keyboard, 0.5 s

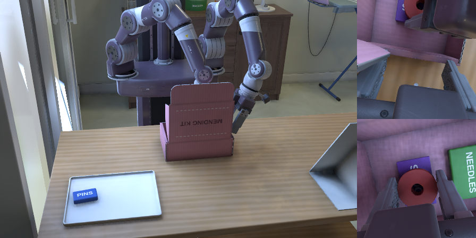R 105 711 1238, 4 94 -34, -99 -1 -16, 53. L 195 671 1262, -40 91 -7, -17 0 99, 80. Base. Camera 1514, 0 46 89, 100 -1 0

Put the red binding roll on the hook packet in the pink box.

R> f9 x3
